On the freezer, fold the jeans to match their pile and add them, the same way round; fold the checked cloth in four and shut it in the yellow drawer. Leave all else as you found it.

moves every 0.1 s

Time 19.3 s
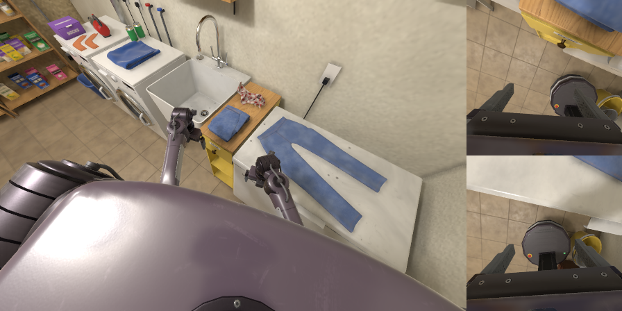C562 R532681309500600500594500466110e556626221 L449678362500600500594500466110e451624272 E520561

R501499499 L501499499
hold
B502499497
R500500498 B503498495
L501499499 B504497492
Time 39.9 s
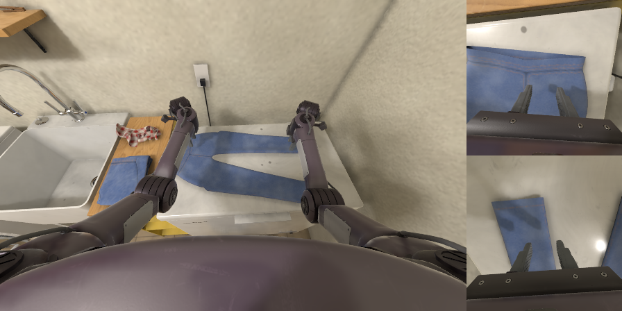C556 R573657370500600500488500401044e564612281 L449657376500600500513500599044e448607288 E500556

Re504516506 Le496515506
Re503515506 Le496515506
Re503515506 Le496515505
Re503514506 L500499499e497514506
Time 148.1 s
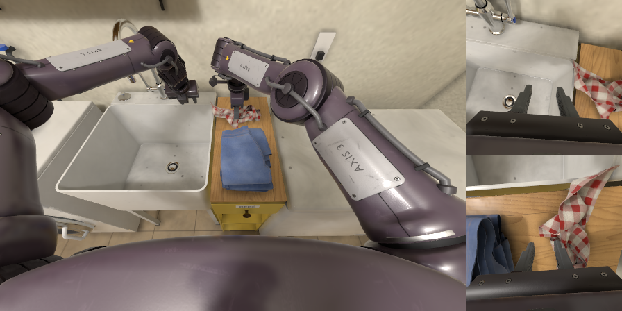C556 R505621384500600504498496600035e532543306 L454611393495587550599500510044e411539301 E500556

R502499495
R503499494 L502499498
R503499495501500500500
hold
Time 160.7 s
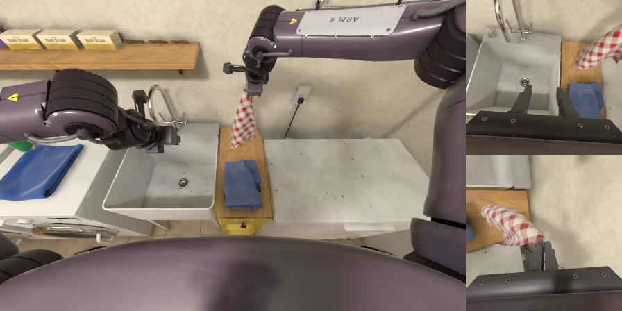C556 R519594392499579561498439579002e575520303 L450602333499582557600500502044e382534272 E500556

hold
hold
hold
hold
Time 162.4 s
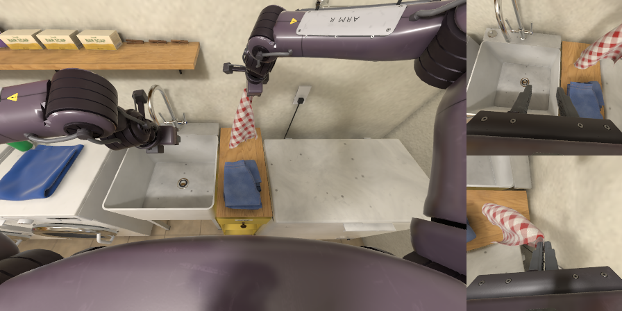C556 R519594392499579561498439579002e575520303 L450602333499582557600500502044e382534272 E500556

hold
hold
hold
hold
hold
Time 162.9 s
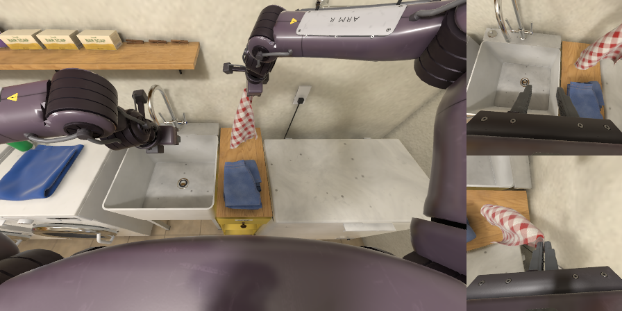C556 R519594392499579561498439579002e575520303 L450602333499582557600500502044e382534272 E500556

B500497500
B498488501
B496475502
B495462502
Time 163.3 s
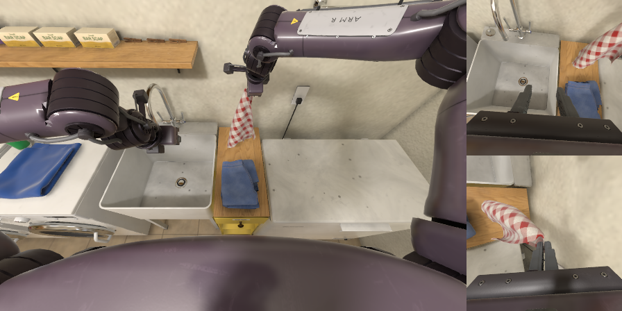C556 R520594392499579561498439579002e577520302 L452602333500582557600499502044e384534273 E500556

B493452502
B492447502
B492447503
B494451503
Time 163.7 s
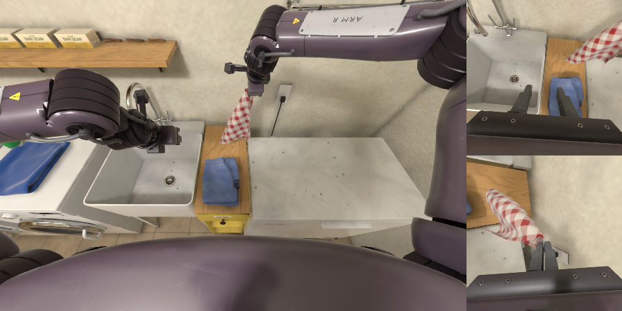C556 R519594392498579561499439579002e571520303 L450601333498582557600501502044e378534274 E500556

B495459503
B496471502
B497486501
B499494500
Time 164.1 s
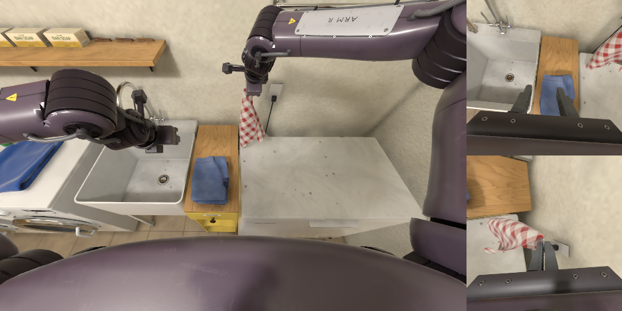C556 R517595392498579561498439579002e572520303 L449602333498582557600500502044e379535272 E500556

B500492499
B501482500
B500470500
B500460500
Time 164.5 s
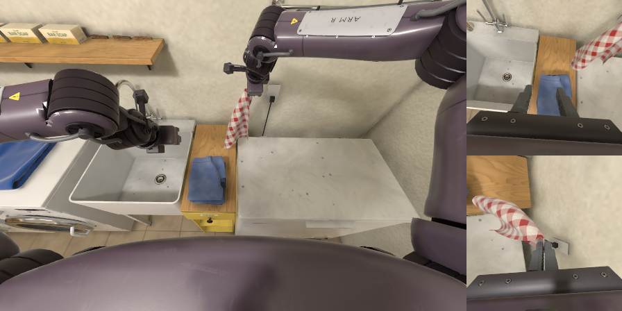C556 R520594392500579561498439579002e577520302 L452602333500582557600499502044e384534273 E500556

B500452500
B500446500
B500443500
B500441501
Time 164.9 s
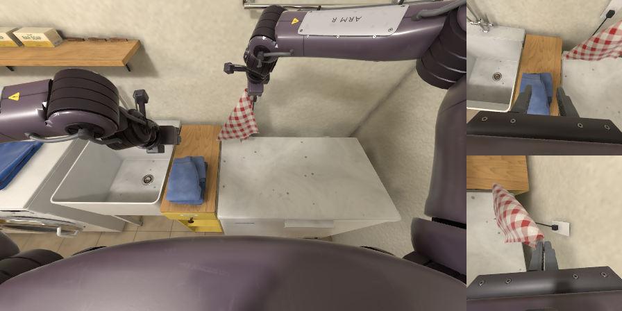C556 R519594392498579561498439579002e571520303 L450601333499582557600500502044e378534273 E500556

B500441501
B500442500
B500445500
B500449500
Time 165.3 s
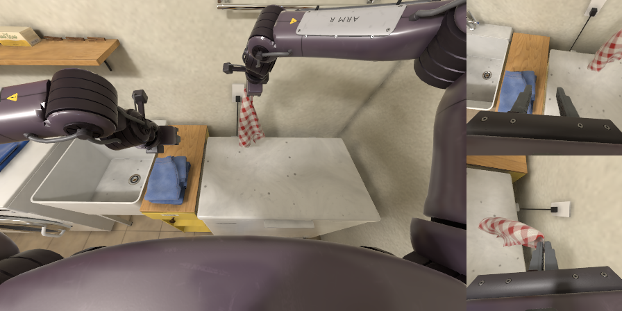C556 R518594392499579561498439579002e572520303 L450602333499582557600500502044e379534272 E500556

B500456500
B500464500
B500473500
B500483500
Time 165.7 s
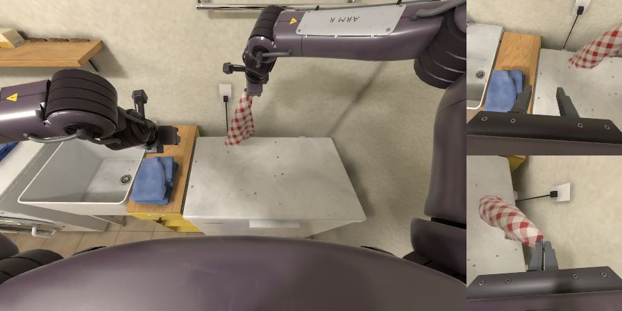C556 R518594392498579561498439579002e572520303 L449601333498582557600500502044e379534272 E500556

B500493500
hold
hold
hold
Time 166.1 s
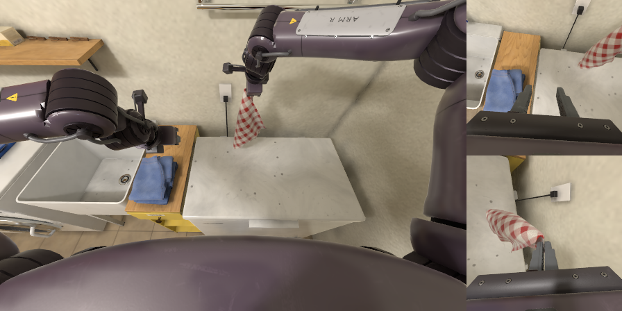C556 R519594392499579561498439579002e575520303 L450602333499582557600500502044e383534272 E500556

hold
hold
hold
hold
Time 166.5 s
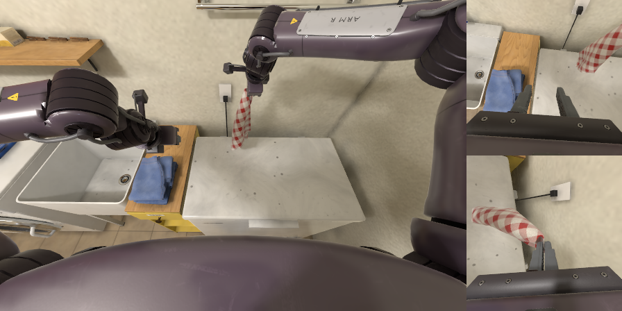C556 R519594392499579561498439579002e574520303 L450602333499582557600500502044e382534272 E500556

hold
hold
hold
hold
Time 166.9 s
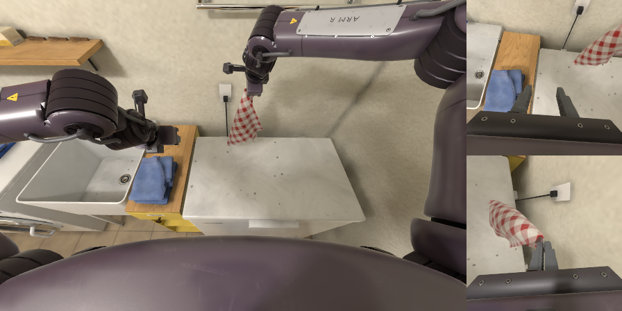C556 R519594392499579561498439579002e575520303 L450602333499582557600500502044e382534272 E500556

hold
hold
hold
hold
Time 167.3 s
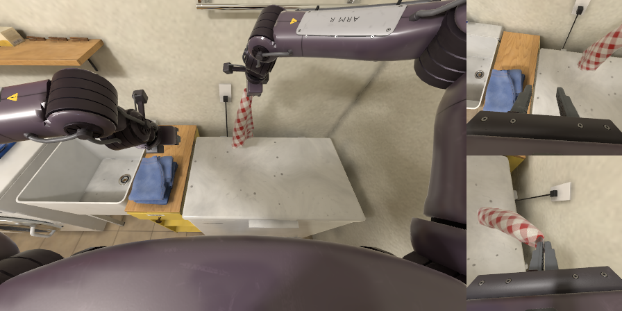C556 R518594392499579561498439579002e575520303 L450602333499582557600500502044e382534272 E500556

hold
hold
hold
hold
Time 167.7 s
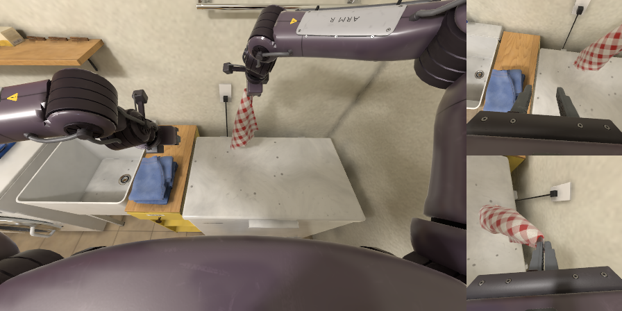C556 R519594392499579561498439579002e575520303 L450602333499582557600500502044e382534272 E500556

hold
hold
hold
hold
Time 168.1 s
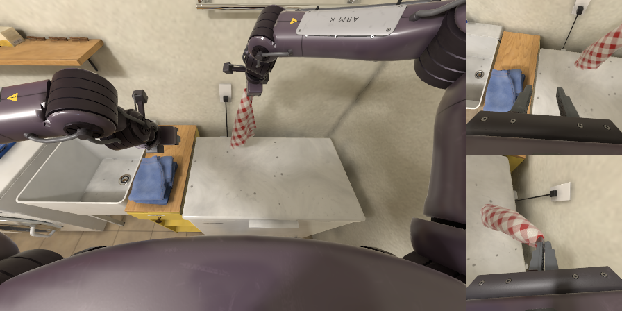C556 R519594392499579561498439579002e575520303 L450602333499582557600500502044e382534272 E500556

hold
hold
hold
hold
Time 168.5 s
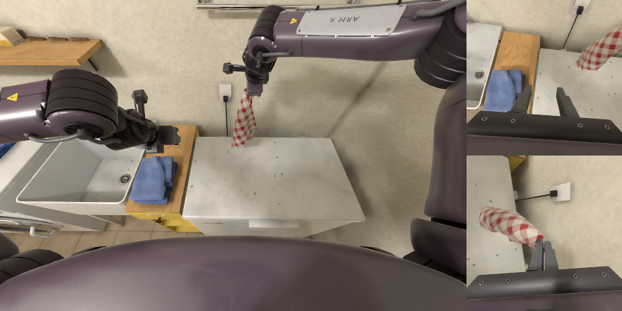C556 R519594392499579561498439579002e575520303 L450602333499582557600500502044e382534272 E500556

hold
hold
hold
hold
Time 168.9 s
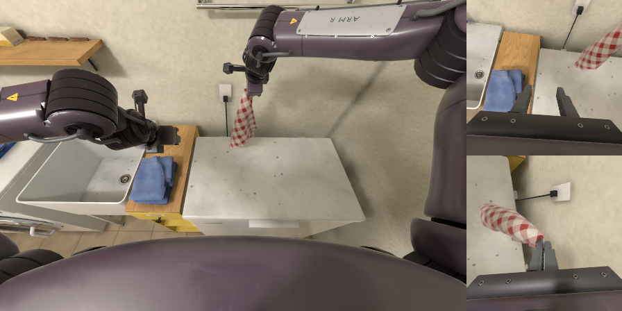C556 R519594392499579561498439579002e575520303 L450602333499582557600500502044e382534272 E500556

hold
hold
hold
hold
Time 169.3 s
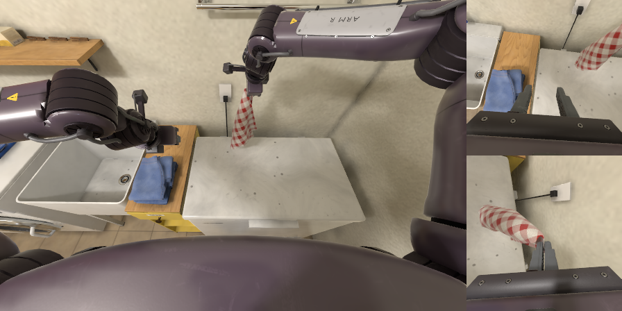C556 R519594392499579561498439579002e575520303 L450602333499582557600500502044e382534272 E500556

hold
hold
hold
hold
